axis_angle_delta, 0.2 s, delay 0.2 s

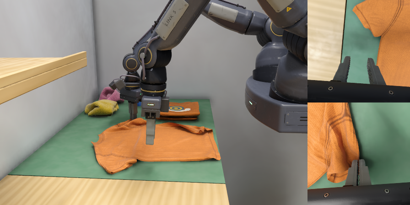R 602 -163 807, 0 0 -100, 76 -64 0, 2. L 473 260 882, 7 1 -100, 6 -100 0, 34. Base. Camera 355 1081 1192, 13 -96 -25, -99 -12 -2

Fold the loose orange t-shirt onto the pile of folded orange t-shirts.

right position: 2.1 -1.0 -0.6; rotation: -0.01 -0.03 1.00 8.6; gripper: 0.0
left position: 0.0 0.0 0.0
base: 0.0 0.0 0.0
